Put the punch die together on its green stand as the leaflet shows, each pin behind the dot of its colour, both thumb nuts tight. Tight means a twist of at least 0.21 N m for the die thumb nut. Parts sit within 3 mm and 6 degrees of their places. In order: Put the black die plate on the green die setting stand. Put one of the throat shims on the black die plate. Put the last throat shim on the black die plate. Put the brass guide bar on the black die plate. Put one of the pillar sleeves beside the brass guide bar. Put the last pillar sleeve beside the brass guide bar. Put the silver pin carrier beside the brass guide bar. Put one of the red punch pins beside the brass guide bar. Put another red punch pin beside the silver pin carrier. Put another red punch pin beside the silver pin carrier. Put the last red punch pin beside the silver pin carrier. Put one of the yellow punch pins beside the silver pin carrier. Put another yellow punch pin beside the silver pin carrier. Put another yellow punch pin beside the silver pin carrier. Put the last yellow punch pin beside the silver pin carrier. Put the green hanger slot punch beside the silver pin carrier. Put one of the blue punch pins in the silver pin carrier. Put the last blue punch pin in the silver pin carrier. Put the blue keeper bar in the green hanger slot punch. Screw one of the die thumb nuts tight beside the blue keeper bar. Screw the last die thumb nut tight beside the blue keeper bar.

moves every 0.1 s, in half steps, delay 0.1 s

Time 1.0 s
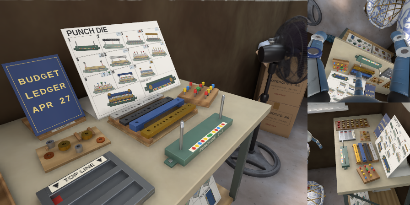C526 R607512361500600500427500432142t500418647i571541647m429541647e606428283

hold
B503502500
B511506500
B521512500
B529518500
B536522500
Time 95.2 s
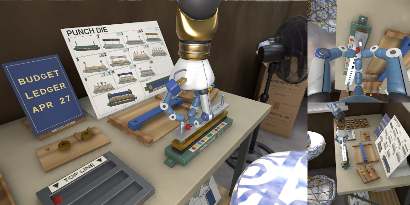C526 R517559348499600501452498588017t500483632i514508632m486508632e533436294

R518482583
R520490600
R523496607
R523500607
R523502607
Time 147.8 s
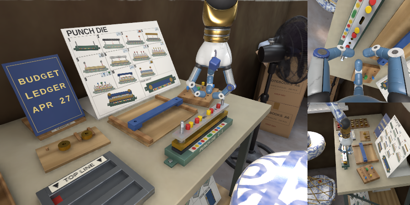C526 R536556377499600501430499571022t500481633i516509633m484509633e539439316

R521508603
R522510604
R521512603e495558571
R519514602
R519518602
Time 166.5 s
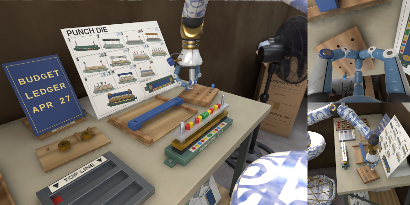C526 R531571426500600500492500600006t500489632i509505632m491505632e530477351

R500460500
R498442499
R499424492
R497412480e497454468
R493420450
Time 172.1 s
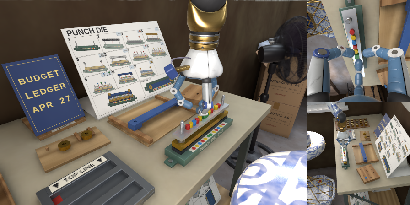C526 R525556358499600502487498599021t500481632i516509633m484510632e537435300

R543496597500480500500
R544500598500478500500
R543504597500476500500
R542508598500476500500
R543510599503476500500
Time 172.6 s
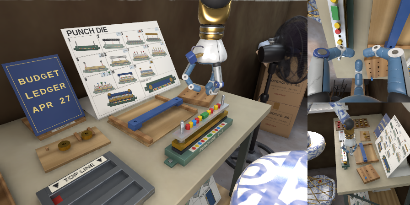C526 R536556384499600500467500594022t500481632i516509633m484510632e535442318

R544512598503476500500
R543514597502476501500
R543516597502476501500e518554573
R543518597503478500500
R541522595503478500500
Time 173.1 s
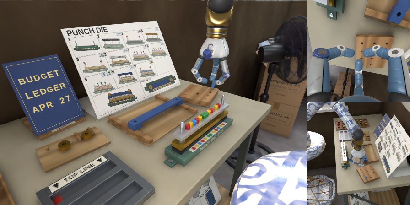C526 R548560410499600499447500584022t500481632i516509633m483510632e538455339

R537526585502482501500
R532526571502486501500
R522522551503490500500
R513520532503494500500
R504512515
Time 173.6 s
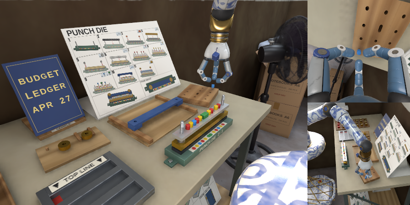C526 R556567429500600499435500576022t500481632i516509633m483510632e546471355

R501504506
hold
hold
R500500500
Rt500502500i498499500m501499500
R500510500t500505500i496497500m504498500
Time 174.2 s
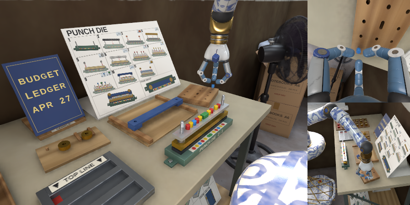C526 R556568430500600500435500576022t500481632i516509633m483510632e546473356

R501522498t500505500
R501520498t500504500i495497500m504498500
Rt500504500i495498500m504497500
R498502499t500504500i495498500m504497500
Rt500504500i495498500m504497500
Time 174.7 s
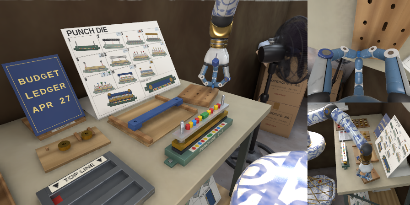C526 R556571430500600500435500576009t500488632i510506633m489507633e546474357

Rt500499500i498499500m501500500
Rt500501498i497498497m503498497
Rt500503497i495497495m505497495
R500500500i496498496m505498497
R500492500
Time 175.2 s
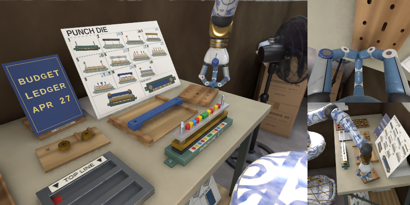C526 R556571430500600500435500576006t500489632i508505632m490506632e546474357

R500482500t500504498i495498497m505497497
R500464500
R500446500
R496430485
R491418466
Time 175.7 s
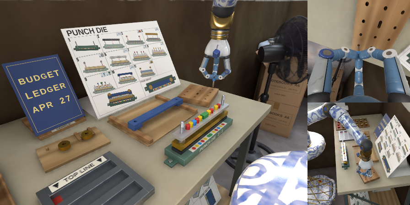C526 R556562430500600500435499576006t500489632i508505632m490506632e547471355

R483420440e481430441
R476432422e476426428
R472446410
R473456403
R470466396
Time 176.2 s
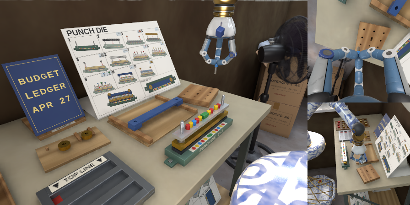C526 R551544411499600501435499576006t500489632i508505632m490506632e543452338

R469474395
R467484393
R469494395
R469508395
R469522397
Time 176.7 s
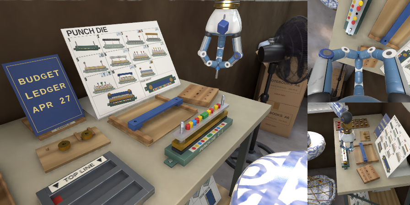C526 R543539383499600501435498576005t500489632i508505632m490506632e546436314

R477540420
R485552449498498499500
R493550475
R497540490
R500522500
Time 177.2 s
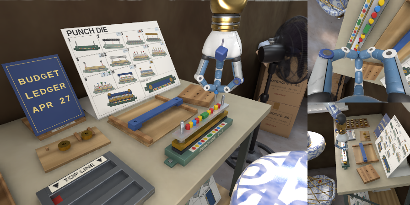C526 R538551368500600501435499576005t500489632i508505632m490506632e548433307

R502508501i496497497m505496496
hold
hold
hold
R500504500
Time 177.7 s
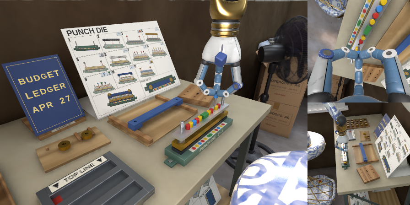C526 R539553368500600501435500576005t500489632i508505632m490506632e546434309

R498508499
R497510500
R499510502e487506508
R500510500e488506506
R500508500
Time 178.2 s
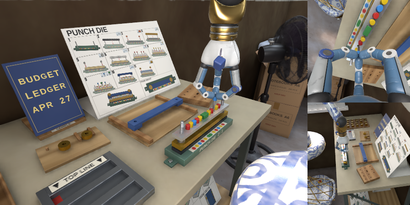C526 R538555368500600500435500576005t500489632i508505632m490506632e545435310

R500506500
R500506500
R500508500
R501510498
R501510498
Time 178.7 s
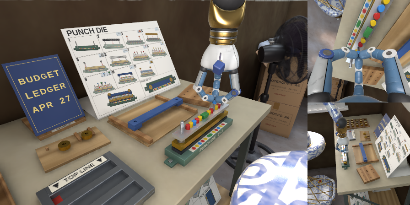C526 R538557368500600501435500576005t500489632i508505632m490506632e543436311

R500510497
R500512500
R500512500
R500510500
R500510500i497497497m504495496
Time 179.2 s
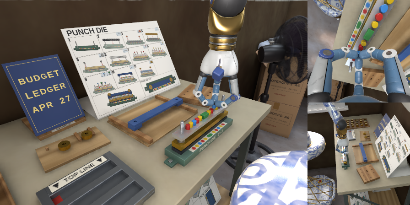C526 R538560368500600501435500576005t500489632i508505632m490506632e542437313

R500510500
R500506500
R500502500
hold
hold
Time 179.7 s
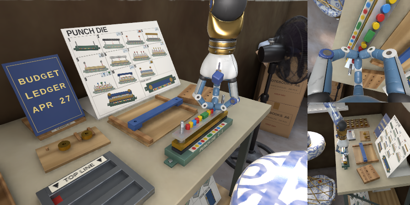C526 R538562368500600501435500576006t500489632i509504632m490504632e541438314

Ri497498498m504498497
R500500500500500503500t500501499i499499499m502499499
Rt500499500i501500500m500501500
R500496500t500498500i501501500m499501500
R500488500t500498500i502501500m498501500
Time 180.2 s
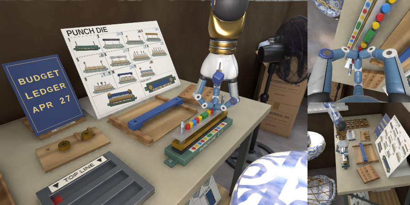C526 R538562368499600501435499576006t500489632i509504632m490504632e542438314

R497478500t500495500i505504500m495503500
R481474508t500490500i510506500m491506500
R462476517500498500500t500485501i514509500m487509500
R441486529500496500500t500483503i516510503m485510504
R427496535500494500500t500485506i516510509m484510510
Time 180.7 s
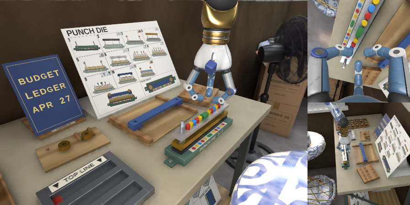C526 R533556370499600501434499575032t500475633i520511632m479511632e542437312

R419506539500492500500t500485512i516510514m484510514
R420514540500494500500t500485510i514508510m486509510
R421522539500494500500i509505505m491505505e445542527
R425526537500494500500t500495502
R436528529502494501500i502501501
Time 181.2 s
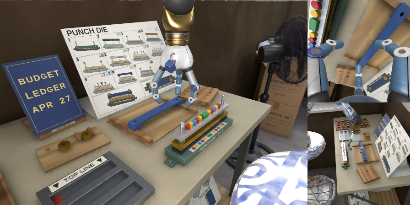C526 R511560380500600500430500571079t500454646i541524646m458524646e529445318

R450530523502496501500t500498500
R466528515
R480522510500498503500
R494512505
hold
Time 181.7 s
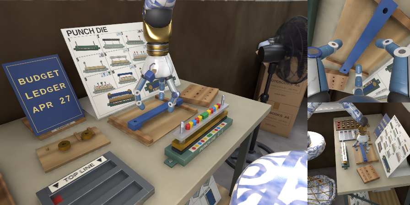C526 R501567385500600500428500569082t500452646i542525647m458524647e521454323

hold
hold
R500504500
R500510500
R500516500
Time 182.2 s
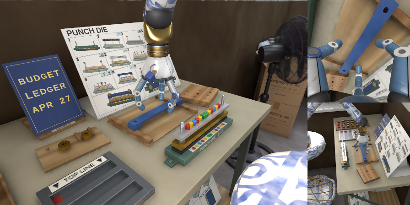C526 R501568385499600500427499569082t500451646i542525647m458524647e522454324

R500518500
R500516500
R500512500
hold
hold
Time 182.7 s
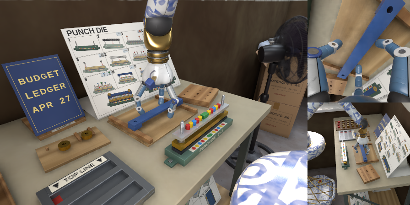C526 R501572385499600500427499569082t500451646i542525647m458524647e521456325

hold
Rt500514501i490494500m510495500
Rt500507503
Rt500516499i490494500m510495500
Rt500521494i491495500m508495500
Rt500522493i491494499m506496500
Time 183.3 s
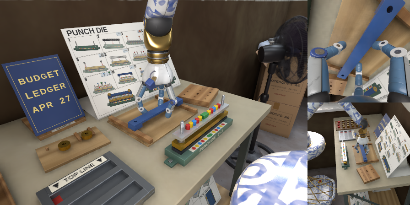C526 R501572385499600500427499569062t500462648i534520647m466520647e520456325

Rt500518494i490494499
Rt500515496i490494499m503497500
Ri491492498m505495499
Ri492490497m507492498
Ri496487496m509488497
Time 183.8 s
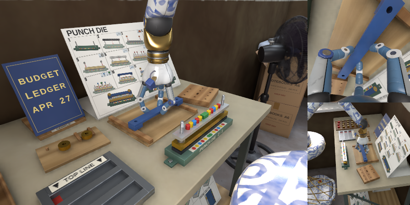C526 R501572385499600500427499569043t500480644i526519648m470520647e521456325

Ri498487497m509486496
Ri500488497m508485496
R500498500
R500490500
R502480497
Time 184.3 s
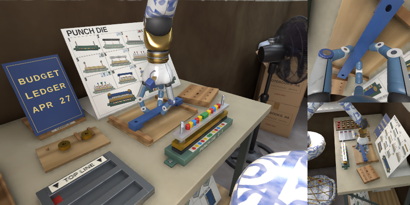C526 R501571385499600500427499569042t500478646i528517647m472517647e520456325

R511468488500502500500
R523460480
R537452467
R549450457
R557450450500502500500
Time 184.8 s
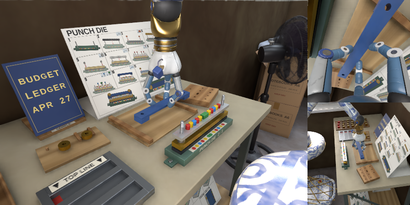C526 R507562380499600500428499569042t500478646i528516647m472517647e526449320

R559452447
R561454445
R561458445498502499500
R557468450
R548478459
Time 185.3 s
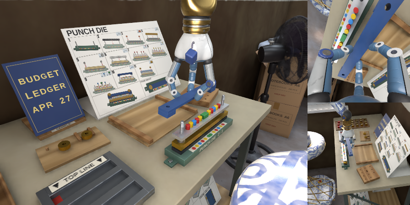C526 R523550366498600501429498571042t500478646i528516647m473517647e541435307

R534490468
R523500480
R512502491
hold
hold
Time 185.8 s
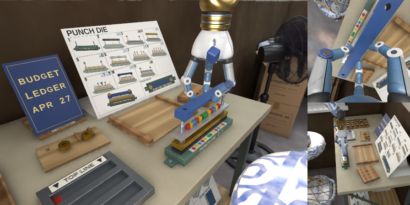C526 R530548360499600501429499571042t500478646i528516647m473517647e550431301

hold
R499502502498502496500e486504499
R496506502494504491500e468510506
R495508504493506490500
R498510503
R500510500
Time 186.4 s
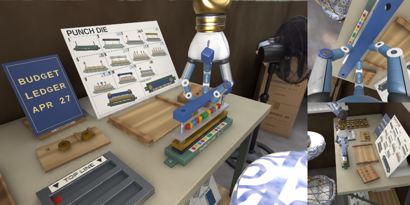C526 R529550360504600497431505573042t500478646i528516647m473517647e545433303

R501510498
R500510500
R500508500
hold
hold
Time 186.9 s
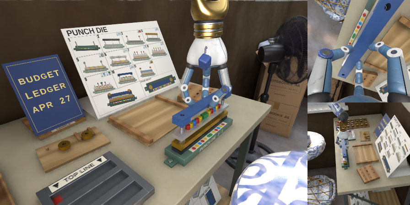C526 R529553360504600497432505573042t500478646i528516647m473517647e543434305

R500500500497500500500
R499502502494500501500
R500504503494500501500
R500506503496500499500
R499512502
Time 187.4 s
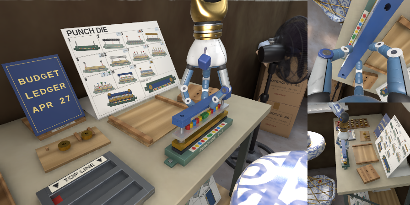C526 R529553360504600494432507573042t500478646i528516647m473517647e541435306

R500518500500500500500
R500512497506500502500
R499502494509500502500
R501498496507500500500
hold
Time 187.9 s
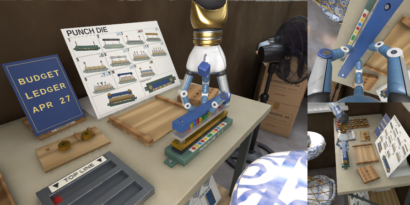C526 R529556360504600496432505573042t500477646i528515646m473517647e541436307

R498498499
hold
R498500499
R498506499
R498514499500500497500
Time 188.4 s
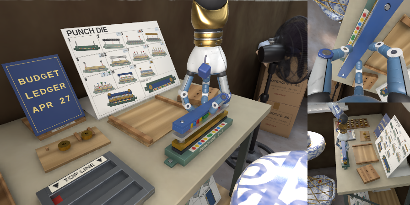C526 R529557360504600498432504573042t500477646i528515646m473517647e541435306

R498514499
R498508499
hold
hold
R500500500t500514494i500501500m499500499
Rt500505499i506505502m494503501
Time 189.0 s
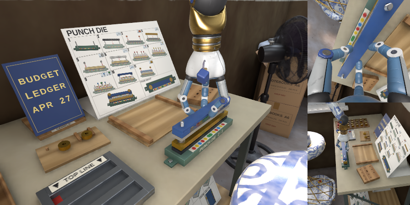C526 R529559360505600498432505573042t500477646i528515646m472516647e539437307

R498500499t500484505i520512504m480510503
Rt500456506i532517503m469516503
R499500502t500444500i536520498m467518499
Rm474515496
Rt500478494i514508496
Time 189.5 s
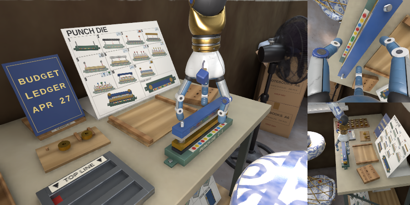C526 R529559360505600497432505573112t500439652i557533651m444533651e539437307

Rt500491497
hold
Rt500499500
R500498500t500507501i498499500m502499500
R500486500t500514501i493496500m507496500
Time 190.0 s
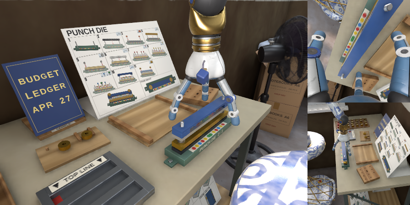C526 R529559360505600497432505573142t500416646i571541647m429541647e539437308

R496474499500498500500t500512500i490494500m510494500
R475470497500488500500t500509499i491494499m509494499
R450474493500478500500t500506499i491495499m509495499
R424482491500468500500t500505500i490494500m509494500
R404490488500458503500t500505500i489494500m511494500
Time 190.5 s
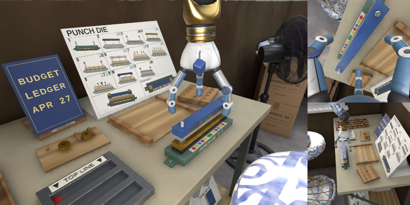C526 R524554359505600498426505567119t500433647i558534646m442534647e540435304

R394498486500452503500t500505500i489494500m511494500
R394502486500448503500t500507500i490494500m510494500
R395504487500446503500t500508500i489494500m510494500
R397508488499446504500t500508500i489494500m510494500e455526504
R395512487499444504500t500508500i490494500m510494500
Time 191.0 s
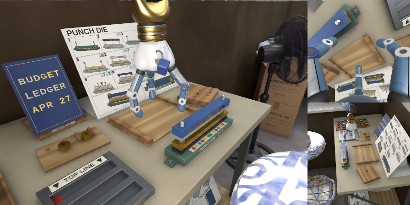C526 R497553355505600501404504529089t500442647i543525647m457525647e531439304

R395514487499444504500t500509500i490494500m510494500
R395514487499444504500t500509500i490494500m510494500
R397516488499444504500t500512500i491495500m509495500
R398520489499446504500t500512500i496497500m505498500
R398524489499450504500t500512500i497498500m504498500
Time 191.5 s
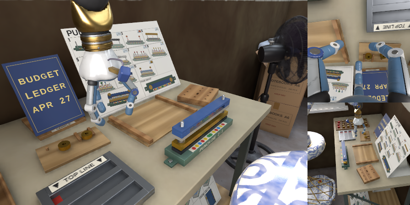C526 R468556351502600501403502477057t500456647i528516647m471516647e518448306

R403526490498456503500t500502499i496498499m504498499
R414528491498462503500t500510497i485491494m515491494
R435528494499470504500t500504500i499500500m500499500
R454528495500480503500t500503501i503502501m497502501
R477524498500490503500t500500501i503502502m497502502
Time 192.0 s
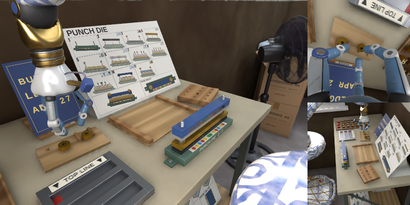C526 R445563348501600500419500442031t500471645i518510644m482510644e506463311

R493522500i504502501m497502501
R502518501t500501500
R502516501
R500514500
R500510500
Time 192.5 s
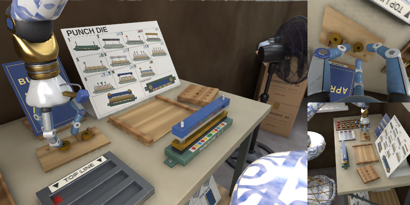C526 R442569348500600500421499438041t500471646i524514646m476514646e504467312

hold
hold
hold
R500512500t500504500i496498500m504498500
R502524501
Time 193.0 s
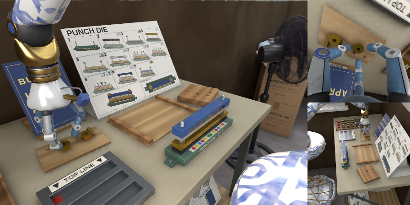C526 R442570348499600500421499438042t500471646i525514646m476514646e503467312

R502524501t500504500m504498500
R500516500t500504500i496498500m504498500
Rt500504500i496498500m504498500
Rt500504500m504498500
Rt500504500i496498500m504497500
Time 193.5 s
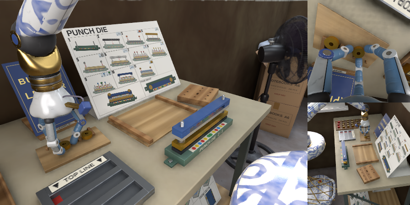C526 R442575348499600500421499438028t500478646i519511646m482511646e502470313

Rt500504500i496498500m504497500
Rt500499500i501500500m504497500
Rt500504498i495497497m505497497
R502494501t500509496i488493494m511494494
R503484500t500510496e502492491
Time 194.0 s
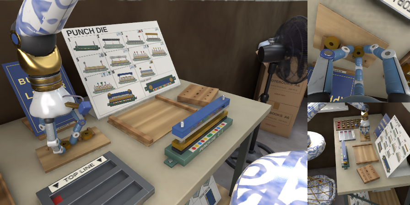C526 R442575348499600500421499438023t500479646i517510646m485509646e502470313

R514470498500492500500i489494495m509494495
R528462496500482500500i490494495
R550458497500470500500
R568458493501460498500
R580458492501452498500t500510495i489493494m510493494
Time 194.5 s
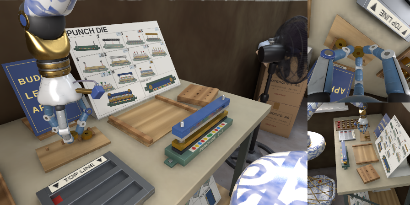C526 R450566347499600500433499426022t500480646i516510646m485509646e508461312

R588460493498446499500t500512495i487492493m512492493
R592462494498444499500t500513494i486491492m513491492
R593464492500440497500
R593468492500438497500
R593472492500438497500
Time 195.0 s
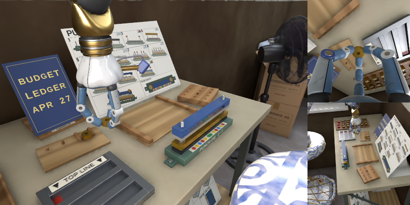C526 R473556346499600500478500402021t500480646i516510646m486509646e526444311

R596472492500438497500
R596474492500440497500
R598478493500442497500
R595484493500446497500
R582492494498456499500
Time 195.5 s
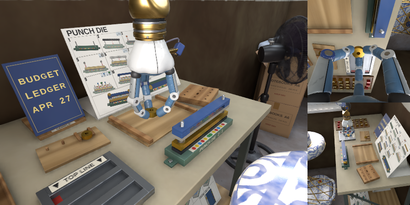C526 R499550344499600501532501405021t500480646i516510646m486509646e546434306

R571498495498466499500
R550504497501478498500
R530508497501486498500t500511495i489492494m510492494
R514506498t500510496i491493495m508492495
R506502499498498499500t500509497i492493496m508493496
